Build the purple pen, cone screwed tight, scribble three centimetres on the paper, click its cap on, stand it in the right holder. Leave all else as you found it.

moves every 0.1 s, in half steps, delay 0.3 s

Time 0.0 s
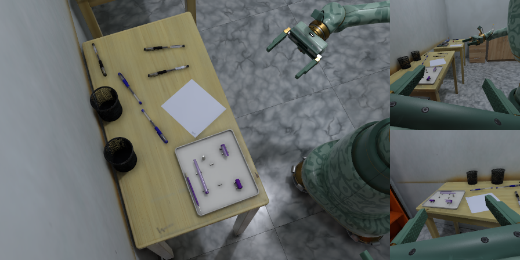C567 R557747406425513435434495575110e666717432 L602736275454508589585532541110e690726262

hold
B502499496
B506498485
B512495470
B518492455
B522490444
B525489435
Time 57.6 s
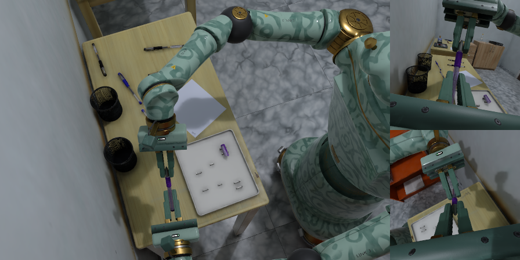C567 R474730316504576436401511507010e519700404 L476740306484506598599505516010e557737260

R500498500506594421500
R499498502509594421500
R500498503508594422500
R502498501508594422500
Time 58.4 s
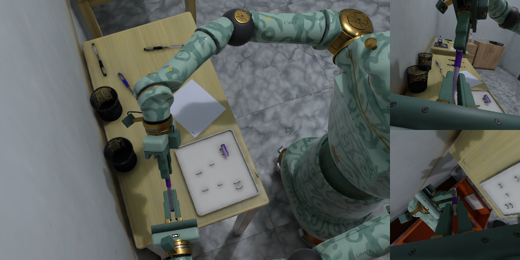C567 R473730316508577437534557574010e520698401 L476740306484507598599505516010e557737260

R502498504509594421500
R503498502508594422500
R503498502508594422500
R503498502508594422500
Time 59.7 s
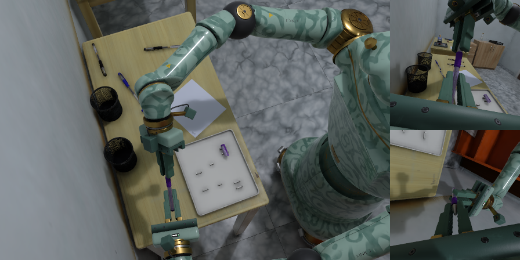C567 R474730317508574433570448451010e520694403 L476740307484507598599505516010e557737260

R502498501498480516500
R500498500496444547500
R500498500493416571500
R500498500492406581500
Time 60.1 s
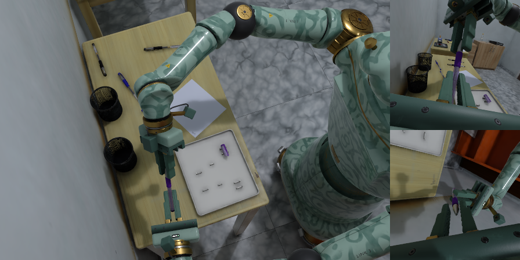C567 R474730317509574433570448451019e520694403 L476740306484507598599505516010e557737260

R503498500491406582500
R503498500492408581500
R500498500491408579500
R500496500491406579500
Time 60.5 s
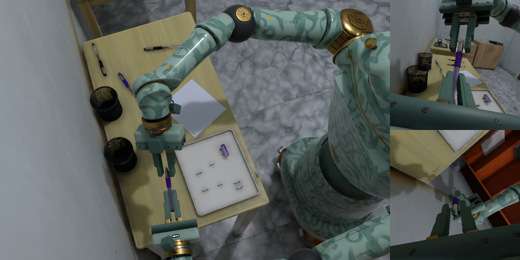C567 R473730317509575434599486498019e520696402 L476740306484507598599505516010e557737260

R502498501491406579500
R503496500491406579500
R503496500489406581500
R502498501491406579500
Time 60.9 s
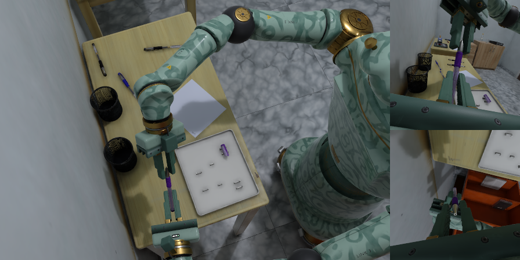C567 R473730317508576435571542557019e520697402 L476740306484507598599505516010e557737260

R502498501491406579500
R502498501491406579500
R503498500491404579500
R502498501491404579500
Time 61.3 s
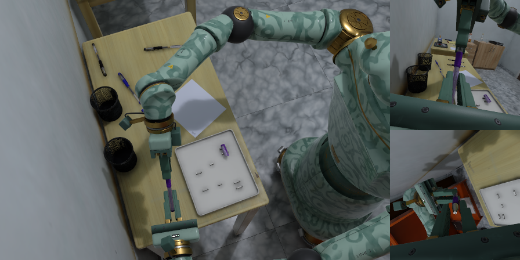C567 R473730317506576435489565575019e519698403 L476740306484507598599505516010e557737260

R501498498491404579500
R500500500492406581500
R501500498492406581500
R503498500492406578500
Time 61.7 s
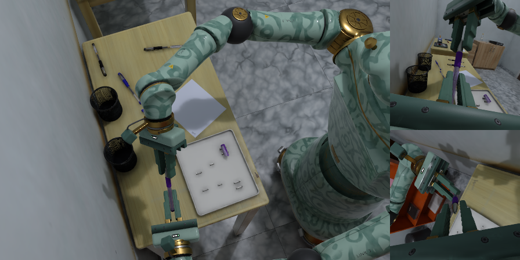C567 R474730317507576435416539537019e519700404 L476740306484507598599505516010e557737260

R502498501492406578500
R502498501492406578500
R502498501492404581500
R503498500492404581500
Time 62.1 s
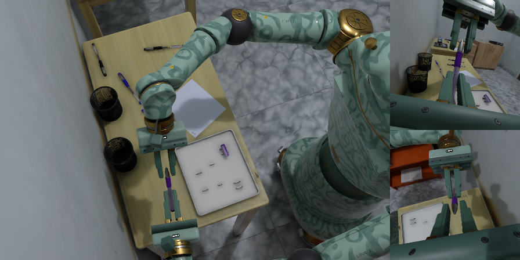C567 R473730317506576435406483472019e519701403 L476740306484507598599505516010e557737260

R503498500494426562481
R500498500496462530500
R500498500
hold
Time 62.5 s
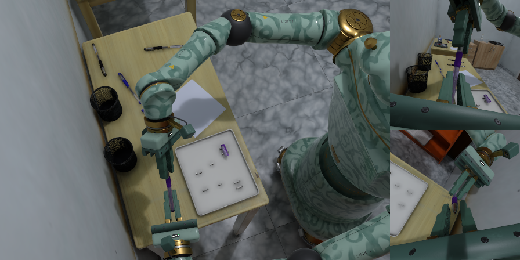C567 R473730317506576435467440427019e519701404 L476740306484507598599505516010e557737260

R503498500502522484500
R502498501506558454500
R502498501507584429500
R502498501506594421500
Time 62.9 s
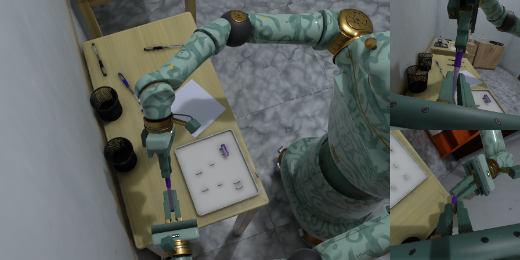C567 R473730317507575435488436424010e519702403 L476740306484507598599505516010e557737260

R503498500508594422500
R502498501508594422500
R503498500508594422500
R502500501508594422500e502490501
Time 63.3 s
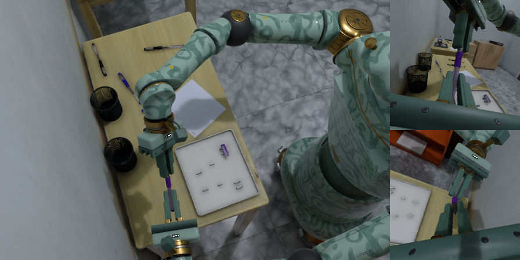C567 R473730317506576435427459445010e519701403 L476740306484507598599505516010e557737260

R502498501508594422500
R502498501508594422500
R503498500506594421500
R503498500506594421500
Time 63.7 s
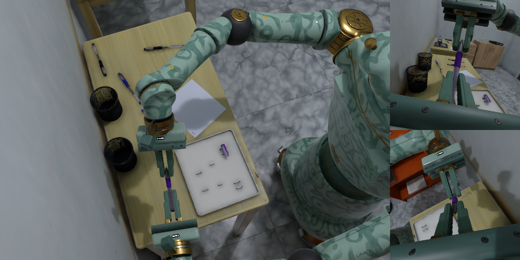C567 R473730317506576435401514506010e519700403 L476740306484507598599505516010e557737260

R503500500509594421500
R502500501509594421500
R502500501508594422500
R502500501508596419500
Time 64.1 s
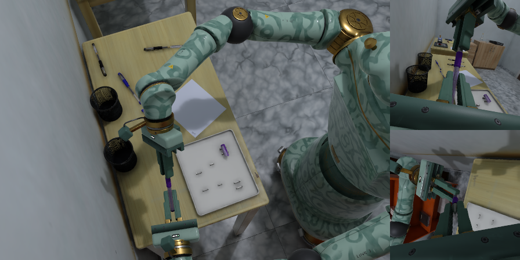C567 R473730317506575435448558563010e519699404 L476740306484507598599505516010e557737260

R502498501508596419500
R503498500509594421500
R503498500508594422500
R503500500508594422500e503488500
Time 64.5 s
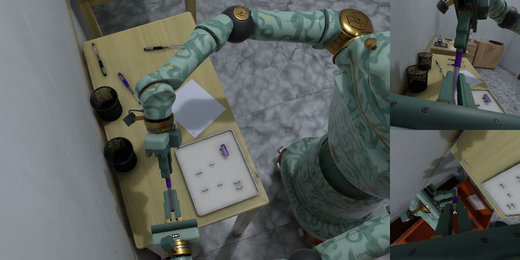C567 R473730317506576435535559573010e519698403 L476740306484507598599505516010e557737260

R502500501508596419500
R502500501509596421500
R502500501508594422500
R502500501508594422500
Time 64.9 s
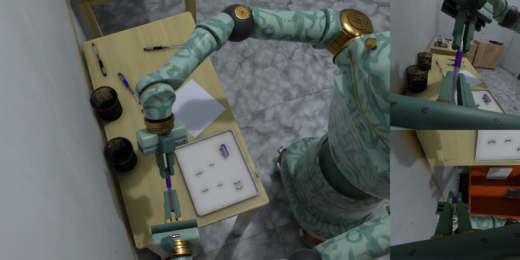C567 R473730317506576435595516528010e520696403 L476740306484507598599505516010e557737260

R502500501506574438500
R503500500503538467500
hold
hold
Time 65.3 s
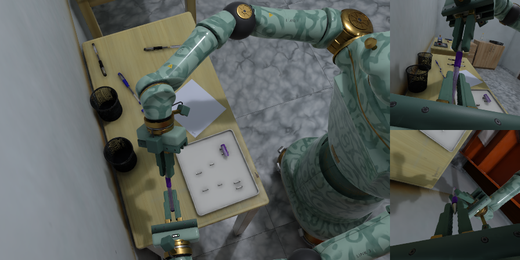C567 R473730317506576435584461462010e520694403 L476740306484507598599505516010e557737260

R502500501500500500510
R502500501500500500509
R502498501499492507500
R501496498497460533500
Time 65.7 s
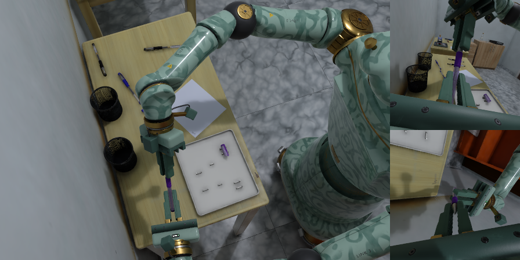C567 R473730316506576435570450449010e521694403 L476740306484507598599505516010e557737260

R501496498493426561500
R502498501492408575500
R502498501491406579500
R502498501491406579500
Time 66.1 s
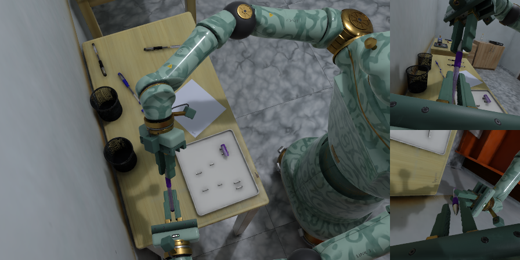C567 R473730317506576435579456457019e521694403 L476740306484507598599505516010e557737260

R502498501491406579500
R501498498492406581500
R501498498492406581500
R503498500492406578500
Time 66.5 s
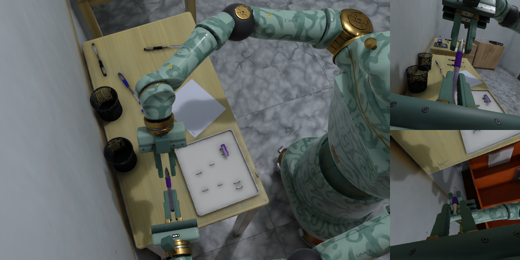C567 R474730317507575435597509521019e520696403 L476740306484507598599505516010e557737260

R502498501492404578500
R500498500491404579500
R501498498491406579500
R502498501492406581500
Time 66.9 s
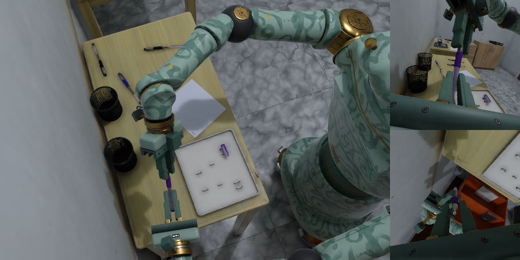C567 R474730317506576435544556570019e520698403 L476740306484507598599505516010e557737260

R502498501492406581500
R502498501491406579500
R501498498491404579500
R502498501492404581500
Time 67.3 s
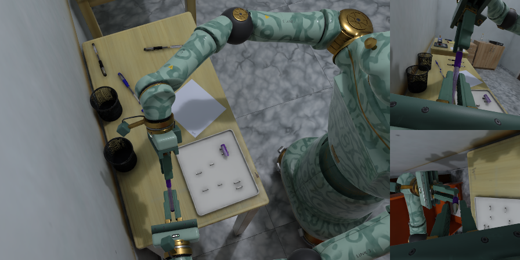C567 R473730317506576435457561567019e519699403 L476740306484507598599505516010e557737260

R503498500492406578500
R502498501492406578500
R501500498492406578500
R501498498492404581500
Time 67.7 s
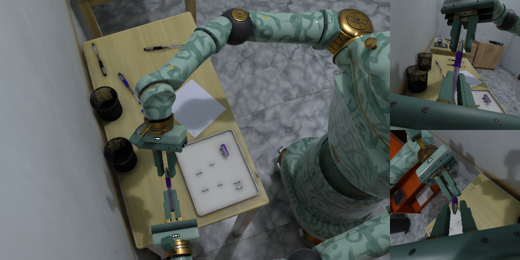C567 R473730317506576435403519513019e519700403 L476740306484507598599505516010e557737260

R502498501491406579500
R502498501491406579500
R502498501493412573481
R503498500496442547500
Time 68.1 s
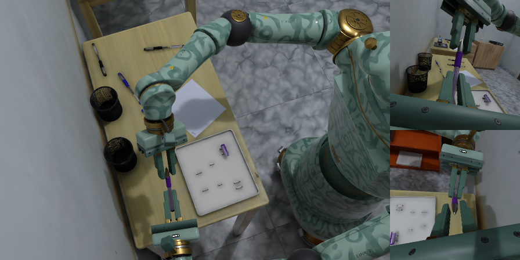C567 R473730316506576435422464450019e519701403 L476740306484507598599505516010e557737260

R503498500498478519500
hold
R502498501502506494500
R500498500505538468500
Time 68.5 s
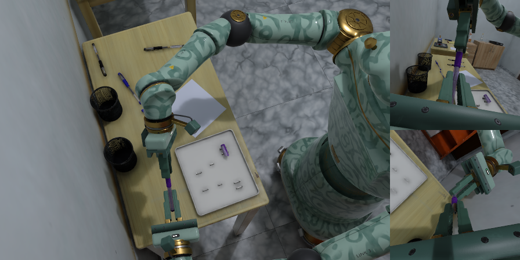C567 R473730317506575435485436425010e519702403 L476740306484507598599505516010e557737260

R501498498507574439500
R502500501507590424500
R502500501508594422500
R502500501508596422500
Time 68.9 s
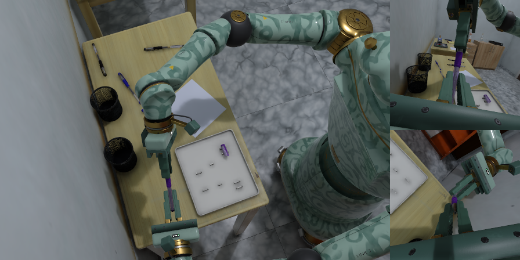C567 R473730317506576435473439426010e519702403 L476740306484507598599505516010e557737260

R503498500508594422500e502490501
R503498500506594421500
R503498500508594419500
R503498500508594422500
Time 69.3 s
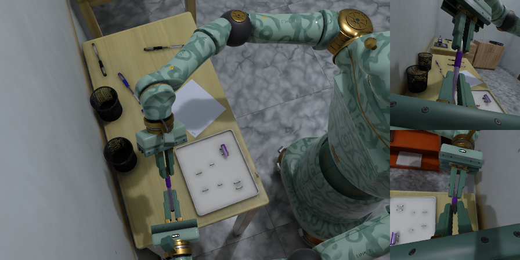C567 R473730317506576435409477465010e519701403 L476740306484507598599505516010e557737260

R502498501508594422500
R502500501508594422500
R502500501508594419500
R503498500508594419500
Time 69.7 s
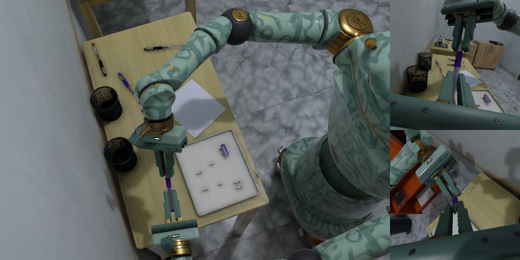C567 R473730316506576435411534531010e519700403 L476740306484507598599505516010e557737260

R503498500508594422500
R502498501508594422500
R502500501509594421500
R502500501509596421500
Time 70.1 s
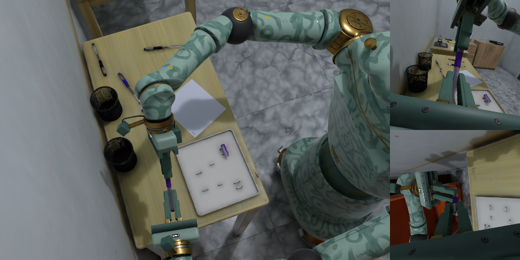C567 R473730316507576435480565573010e519699403 L476740306484507598599505516010e557737260

R503500500508594422500e503486500
R502500501506594421500
R502498501509594421500
R502500501509594421500
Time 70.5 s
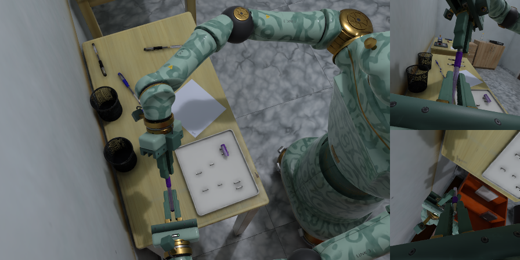C567 R473730316506576435564547561010e520698403 L476740306484507598599505516010e557737260

R503500500509594421500
R502500501508594422500
R502500501507588427500
R502500501504556453500
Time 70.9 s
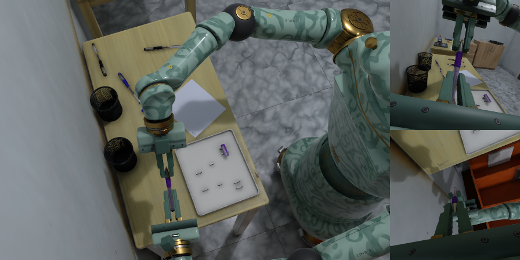C567 R473730316506576435600494503010e520695403 L476740306484507598599505516010e557737260

R502500501502522481500
hold
hold
R502500501500500500510
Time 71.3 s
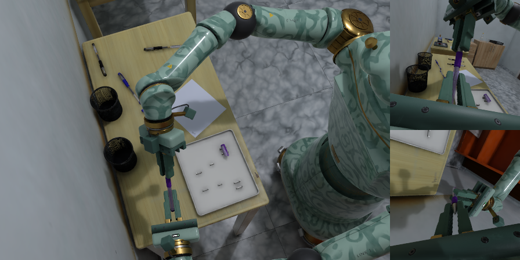C567 R473730316506575435571451450010e521694403 L476740306484508598599505516010e557737260

R502500501500500500509
hold
hold
R503498500499492504500
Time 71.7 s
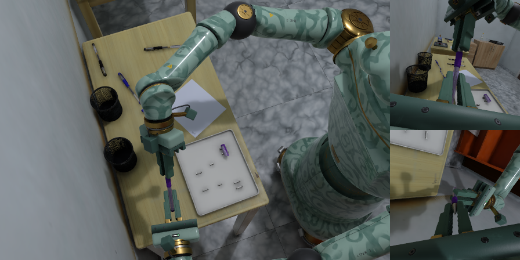C567 R473730316506575435570450449012e521694403 L476740306484508598599505516010e557737260

R503498500498462532500
R503498500494428562500
R502498501490408577500
R500496500491404579500
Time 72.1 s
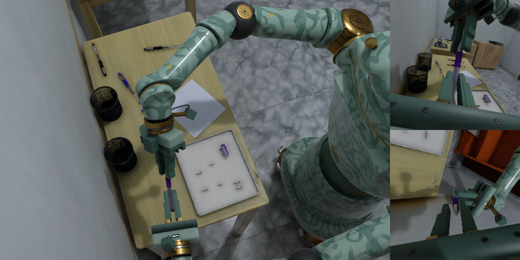C567 R473730316507575435571451450019e521694403 L476740306484507598599505516010e557737260

R500496500492406578500
R503498500492406578500
R503498500491404579500
R502498501491404579500
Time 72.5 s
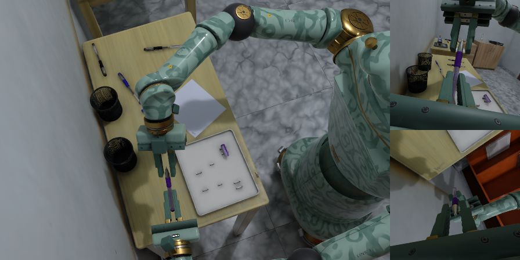C567 R473730317507575435600495504019e520696403 L476740306484507598599505516010e557737260

R500498500492406581500
R501498498491406579500
R503498500491406579500
R502500501491406579500
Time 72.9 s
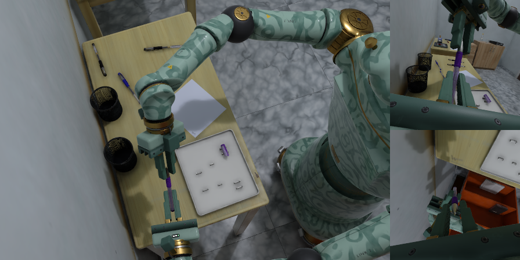C567 R474730316507576435562548562019e520697403 L476740306484507598599505516010e557737260

R502498501491406579500
R500498500491406579500
R501498498492406581500
R503498500492404581500
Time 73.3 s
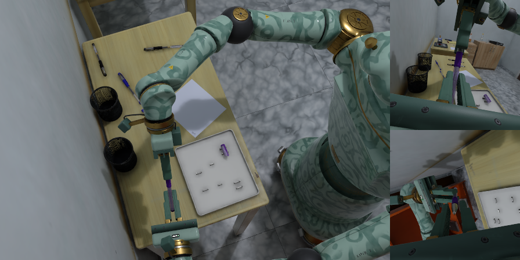C567 R474730316507576435478565573019e519699403 L476740306484507598599505516010e557737260

R502498501494404579500
R502498501492406578500
R500498500491406579500
R500498500491406579500
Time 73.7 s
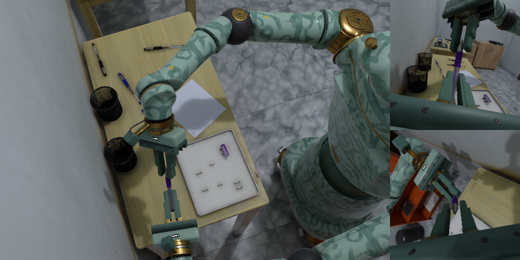C567 R474730316506576435410533530019e519700403 L476740306484507598599505516010e557737260

R503498500492406578500
R503498500492406578500
R503498500494406579500
R502498501493412573481
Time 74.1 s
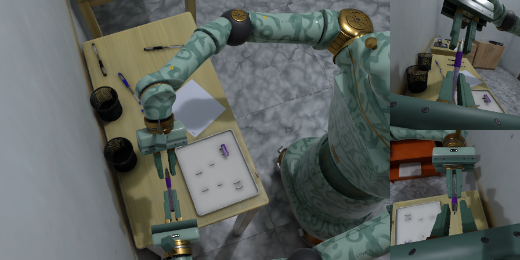C567 R473730316506576435410476464019e519701403 L476740306484507598599505516010e557737260

R502498501496444547500
R500500500498478519500
hold
R502498501501506496500
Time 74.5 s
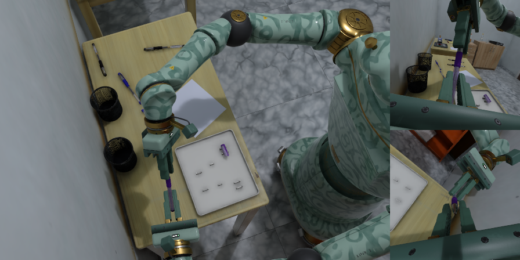C567 R474730316506576435475438426010e519702403 L476740306484507598599505516010e557737260

R502498501504538470500
R502498501506572438500
R500500500507592424500
R500500500508594422500
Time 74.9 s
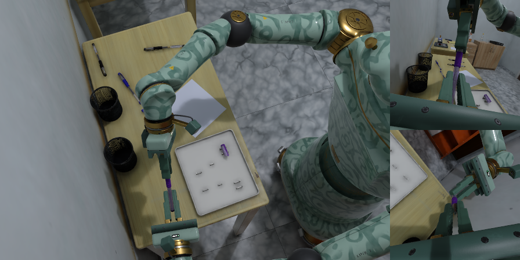C567 R474730316506576435485436424010e519702403 L476740306484507598599505516010e557737260

R502498501509594421500
R502498501509594421500
R503500500508596422500
R502500501508594422500e502490504
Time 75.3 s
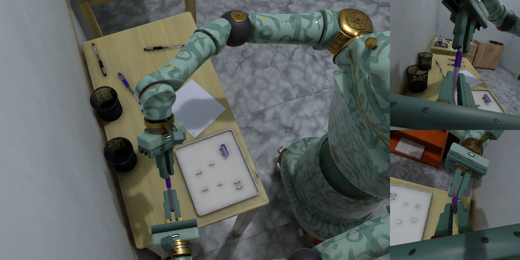C567 R473730316506576435421464451010e519701403 L476740306484507598599505516010e557737260

R502498501506594421500
R503498500508594419500
R503498500509594421500
R503498500509594421500
